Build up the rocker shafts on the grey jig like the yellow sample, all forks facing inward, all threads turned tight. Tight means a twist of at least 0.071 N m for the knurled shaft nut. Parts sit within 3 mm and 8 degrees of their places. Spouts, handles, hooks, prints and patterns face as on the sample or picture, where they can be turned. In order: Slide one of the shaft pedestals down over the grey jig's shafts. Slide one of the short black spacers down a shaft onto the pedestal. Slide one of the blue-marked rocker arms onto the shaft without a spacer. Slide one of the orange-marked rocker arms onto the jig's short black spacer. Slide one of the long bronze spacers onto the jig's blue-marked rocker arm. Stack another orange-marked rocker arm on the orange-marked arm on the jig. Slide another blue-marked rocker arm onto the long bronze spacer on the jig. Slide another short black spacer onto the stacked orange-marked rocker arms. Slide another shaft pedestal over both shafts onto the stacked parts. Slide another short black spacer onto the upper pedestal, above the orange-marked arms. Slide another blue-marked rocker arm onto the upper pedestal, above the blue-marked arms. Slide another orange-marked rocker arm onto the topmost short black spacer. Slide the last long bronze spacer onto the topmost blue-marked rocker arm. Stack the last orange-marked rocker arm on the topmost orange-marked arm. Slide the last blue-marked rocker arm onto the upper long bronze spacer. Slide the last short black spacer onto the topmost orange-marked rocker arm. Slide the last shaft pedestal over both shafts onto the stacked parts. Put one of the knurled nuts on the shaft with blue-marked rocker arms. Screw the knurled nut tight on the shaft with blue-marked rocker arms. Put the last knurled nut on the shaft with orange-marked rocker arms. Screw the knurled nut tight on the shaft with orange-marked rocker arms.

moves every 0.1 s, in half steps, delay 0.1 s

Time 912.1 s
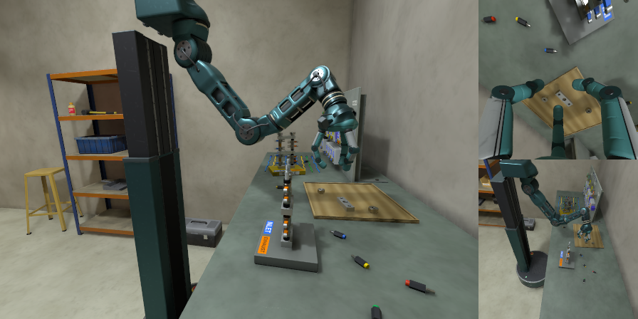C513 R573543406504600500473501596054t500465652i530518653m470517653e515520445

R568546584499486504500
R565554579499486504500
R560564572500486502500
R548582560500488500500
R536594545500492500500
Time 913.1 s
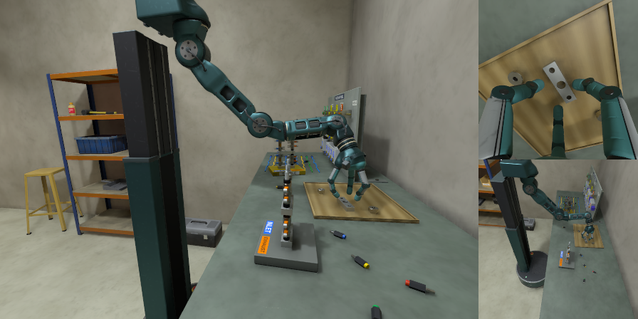C513 R596577435499600500456500590054t500465652i530518653m470517653e523516459

hold
hold
hold
hold
R500508500
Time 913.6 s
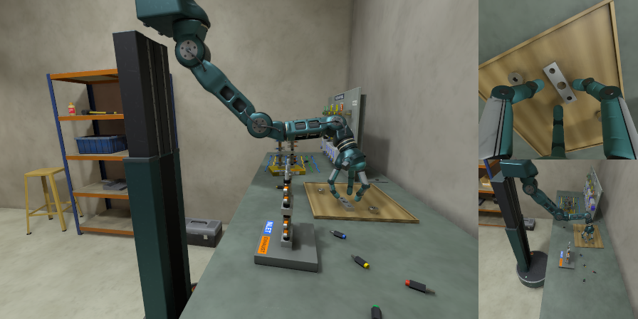C513 R596577434500600500457500590054t500465652i530518653m470517653e523516459

R500516500
R500520500502500500500
R500522500
R500522500500500498500
R500518500
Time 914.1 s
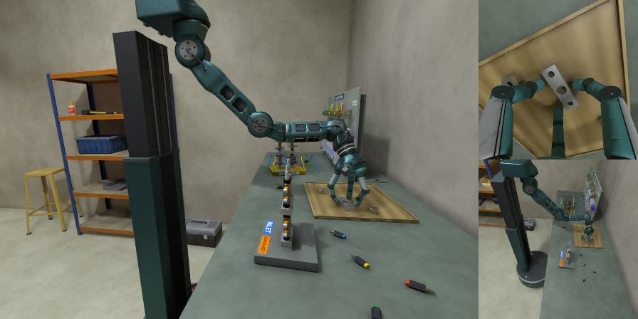C513 R596582434499600500457499590054t500465652i530518653m470517653e523516458

R500510500
hold
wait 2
Rt500505500i495497500m505497500
Rt500511500i490494500m510494500
Rt500512500i490494500m510494500
